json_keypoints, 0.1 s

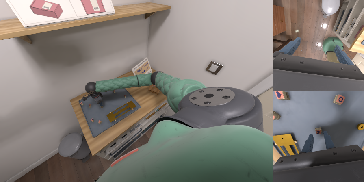R 684 -79 63, 0 0 -100, 100 7 0, 33. L 522 506 284, 0 0 -100, 0 -100 0, 110. Base. Head -38 49. Camera 122 -44 783, 50 -41 -76, -62 -78 1
{"right": {"points": [683.9, -79.3, 183.1, 657.3, -81.2, 63.2, 710.0, -77.7, 63.0]}, "left": {"points": [522.6, 506.4, 403.9, 522.4, 441.3, 283.9, 522.3, 571.3, 283.9]}, "base": [0.0, 0.0, 0.000], "head": [-0.672, 0.862]}

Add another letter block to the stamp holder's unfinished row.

{"right": {"points": [684.2, -79.2, 176.3, 657.6, -81.1, 56.3, 710.3, -77.6, 56.2]}, "left": {"points": [522.6, 506.7, 403.7, 522.6, 441.7, 283.7, 522.4, 571.7, 283.8]}, "head": [-0.670, 0.862]}
